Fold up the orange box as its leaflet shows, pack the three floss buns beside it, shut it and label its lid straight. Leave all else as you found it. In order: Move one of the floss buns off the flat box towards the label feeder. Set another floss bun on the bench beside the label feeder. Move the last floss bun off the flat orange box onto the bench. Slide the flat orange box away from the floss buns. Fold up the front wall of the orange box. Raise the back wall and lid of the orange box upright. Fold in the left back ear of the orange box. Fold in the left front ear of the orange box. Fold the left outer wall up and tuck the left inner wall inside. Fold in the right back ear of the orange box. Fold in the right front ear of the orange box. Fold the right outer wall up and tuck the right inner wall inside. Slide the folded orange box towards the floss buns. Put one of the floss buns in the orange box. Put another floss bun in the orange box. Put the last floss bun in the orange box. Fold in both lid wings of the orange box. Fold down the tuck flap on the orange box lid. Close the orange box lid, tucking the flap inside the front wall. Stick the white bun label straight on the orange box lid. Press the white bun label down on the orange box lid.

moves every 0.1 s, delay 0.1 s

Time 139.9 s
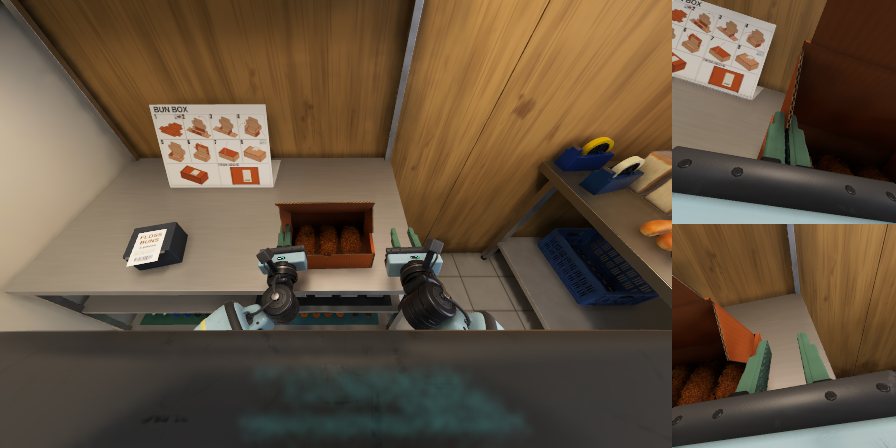C549 R543613339499529596599490504032e600616237 L464619346492499600599493508002e406619245 E500550

R509482519476489481500
R510482519475489480508
R510480518475489480500
R508480517475489480511
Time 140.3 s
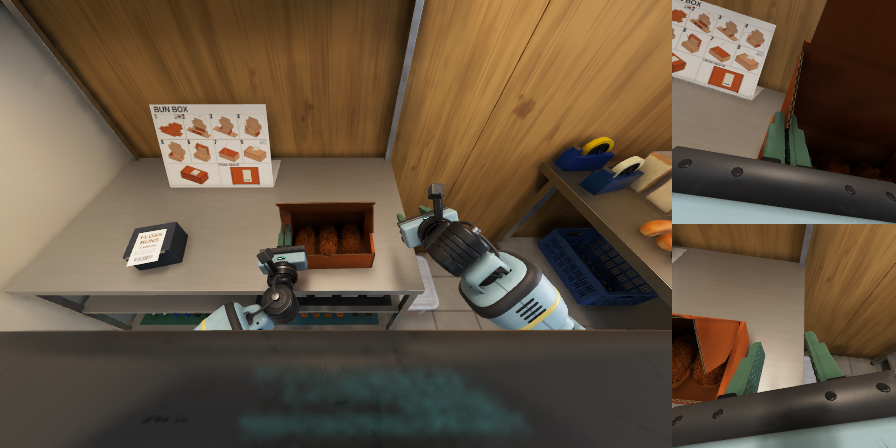C549 R548603348499564577589465530054e606602262 L464619346492499600599493508002e406619245 E500550

R500479512476485482500
R492479506478481485511
R485478502479478488500
R480478500480477489511e487460539
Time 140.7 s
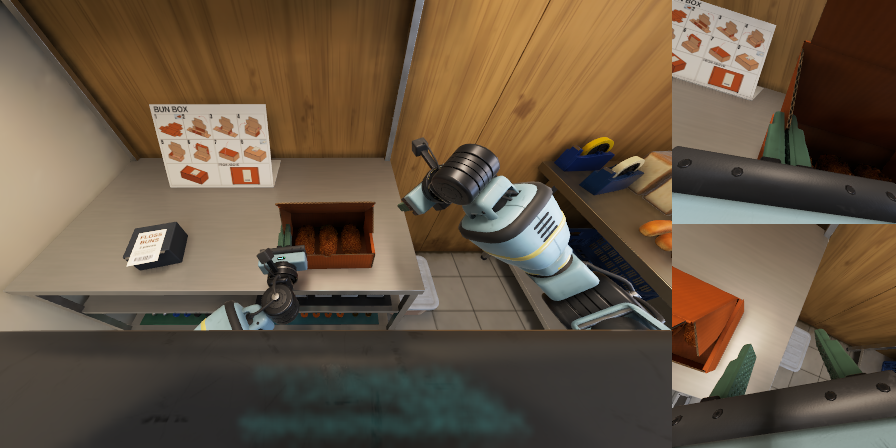C549 R545595350497584555570463561070e601588282 L464619346492499600599493508002e406619245 E500550

R478477499480476489500e490448538
R479477499479476488508e488442534
R477478499480476489500e481443530
R472482499481477491500e475446526
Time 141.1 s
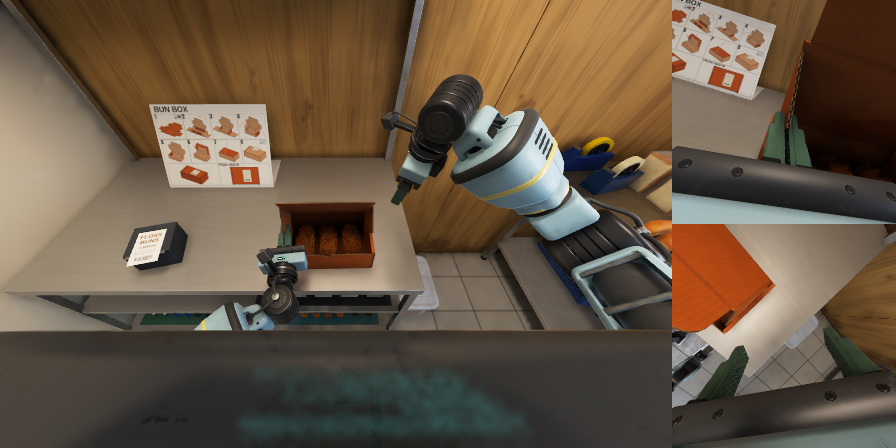C549 R536585350498597526537476590089e595565297 L464619346492499600599493508002e406619246 E500550

R460492501483478494500e466453523
R448499504485478497500e455457521
R445505504488483498500e450468516
R448506504493489499500e450482510
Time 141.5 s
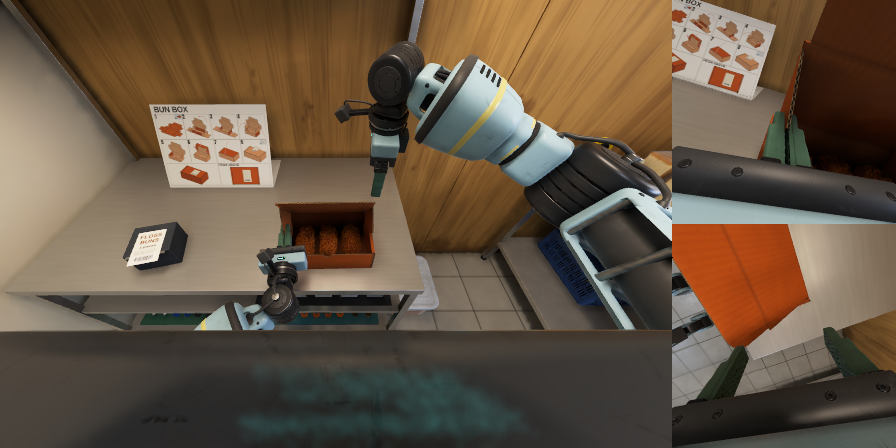C549 R516583351500600503507497600089e577547305 L464619346492499600599493508002e406619245 E500550

R452507502497495500500
R456507501499498501500
R471506500
hold
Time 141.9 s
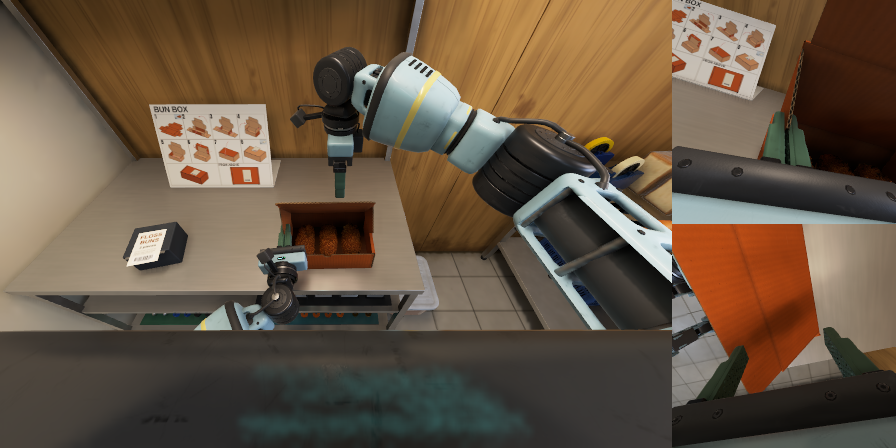C549 R498586352500600500502500600089e560546307 L464619346492499600599493508002e406619245 E500550

hold
hold
R499508490500499500500
R498517481500497500500
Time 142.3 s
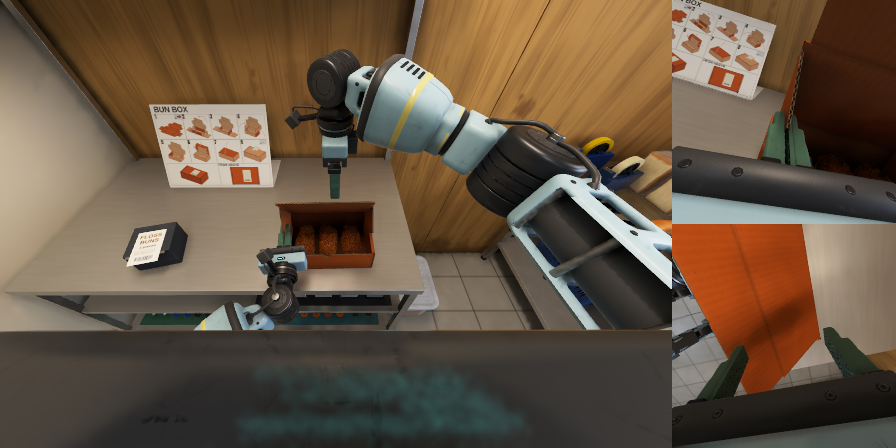C549 R498587350500600500501500600089e560547307 L464619346492499600599493508002e406619245 E500550

R500524480
R500527485
R501530493 L500499501
R500532501501500500488
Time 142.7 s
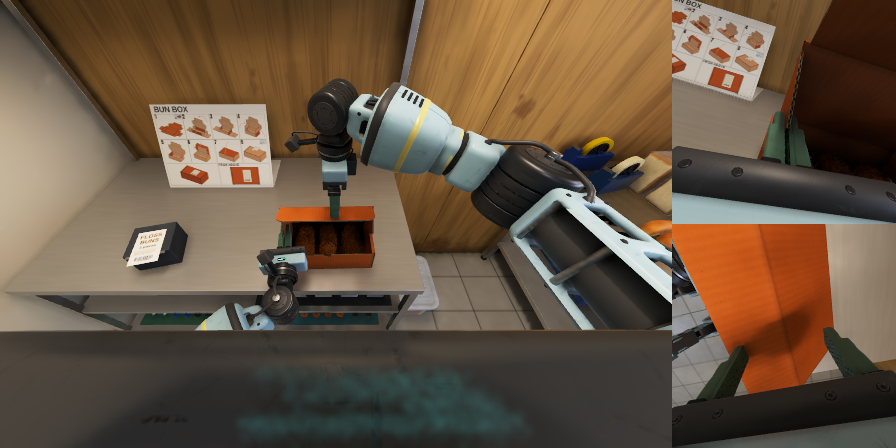C549 R498597344500600500499500600089e564554306 L464620346492498600599493508002e406619245 E500550

R500528508505500500500
R500522511508500500483e504506499
R500513508505500500500
R500506502500500500492
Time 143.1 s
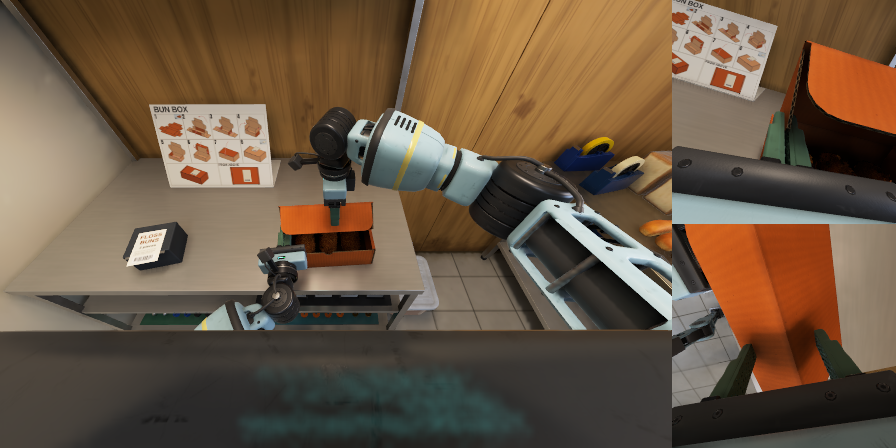C549 R498606346500600505499495600063e565557306 L463619346490499600599494510002e407619246 E500550

R500503499497500500500
R500502498497501500492
R500502497497501500500
R500503496496500500500
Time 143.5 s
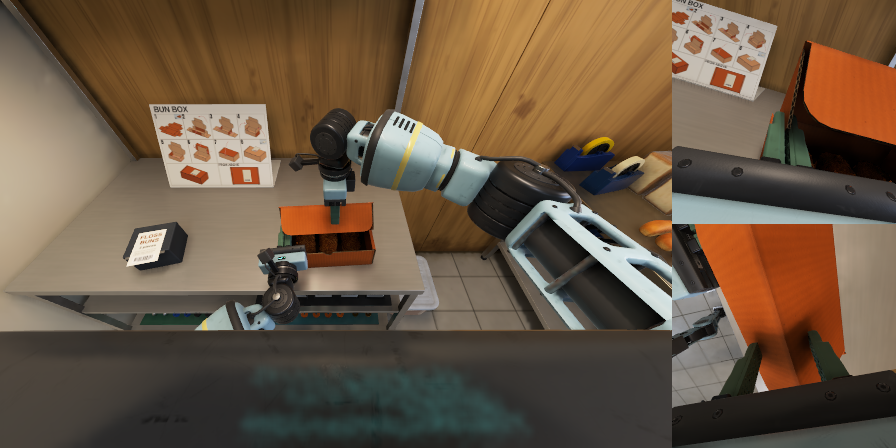C549 R498606346500600501499499600055e564557306 L464620346491499600599494509002e407619245 E500550

hold
hold
R500504499499500500500
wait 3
L501498501
hold
hold
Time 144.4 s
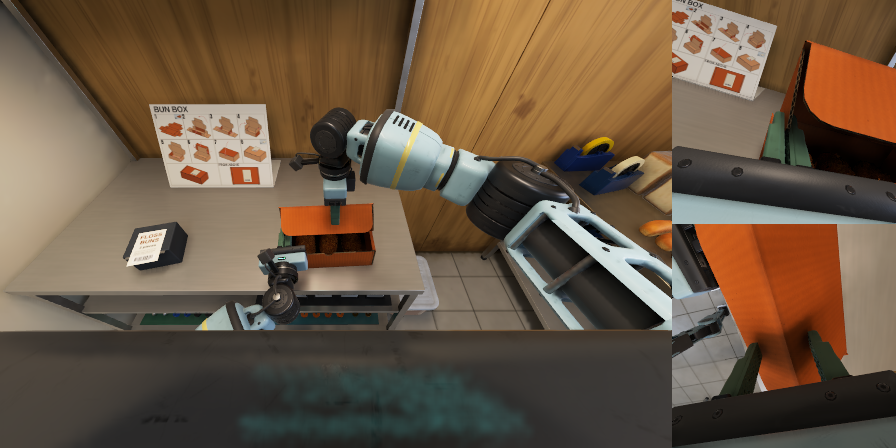C549 R498606345500600499499501600055e564557306 L464620346491499600599493509002e407619245 E500550

L502499500500499499510
L502499500500498499516
L502502500500497499500
L502503497500496500500
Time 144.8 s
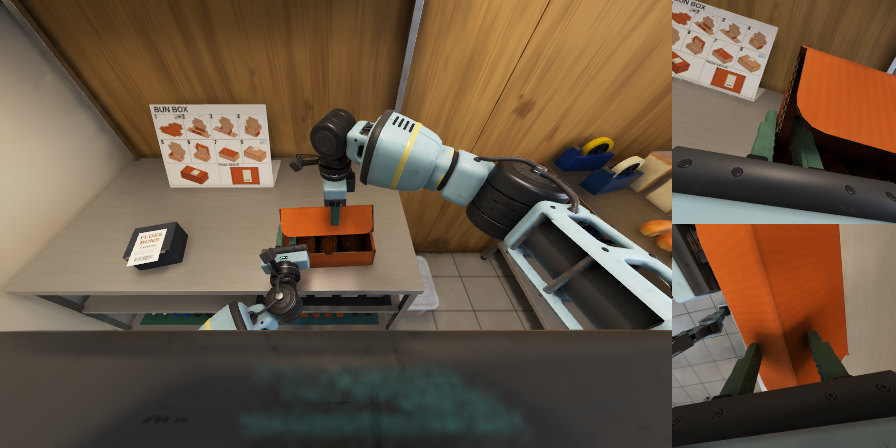C549 R498607345500600499499501600054e564558306 L465619346487498599599492513018e409620246 E500550

R499502501 L504503487
L505502474
L506502465e496504480
L502500465499500500503e492502480
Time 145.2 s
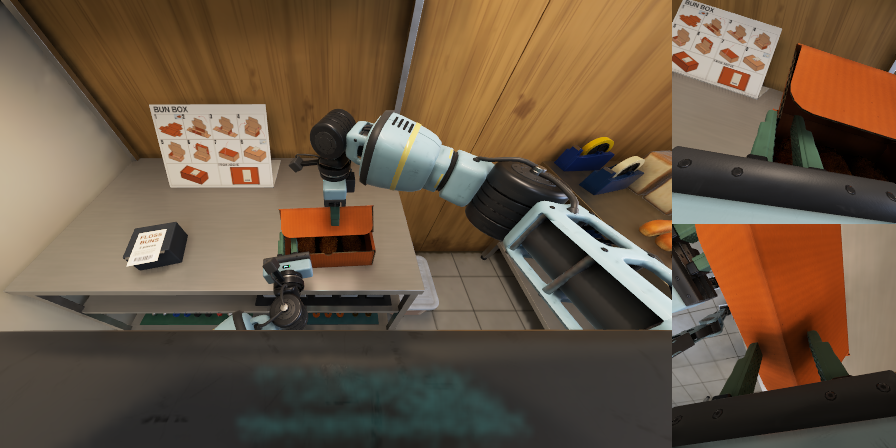C549 R498607344500600498499502600054e564558306 L467620334486499599599493514018e410622240 E500550

R500503500502500500500 L479496485492503502500e472491488
R500504499503500500497 L455492508484506503503e451478500
R501505499503499500496 L451492522480507502500e454476506
R501506499503499500490 L460496525478506500511e466478513
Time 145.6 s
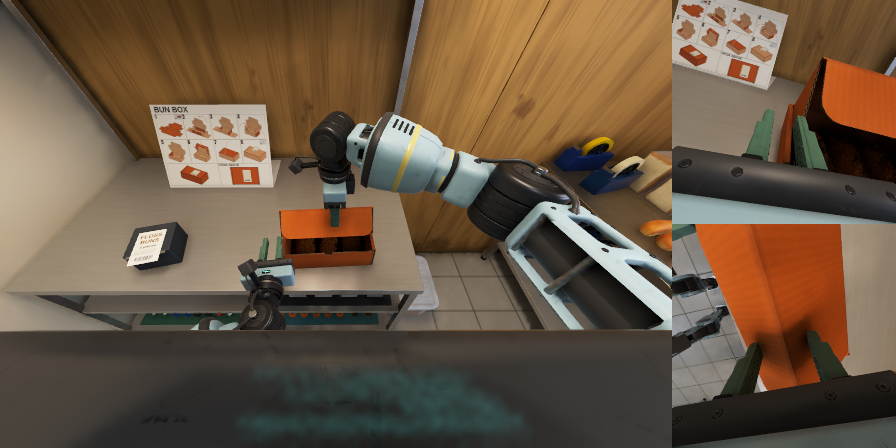C549 R498608344500600502498498600052e565558306 L453618336492518598600498508024e394615238 E500550

R502505499503500501500 L472498527477504498500e477479527
R502504500502500501508 L483500527477502497500e487481536
R502503501501500500500 L494502516485500497500
hold
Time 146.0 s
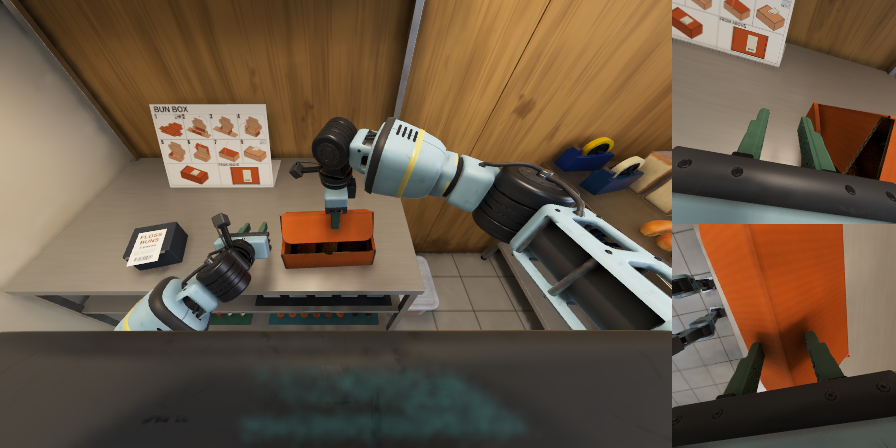C549 R498609343499600505497495600053e567559305 L445617345497545589600497505035e388608248 E500550

L500502500
hold
hold
R500500501500500500500
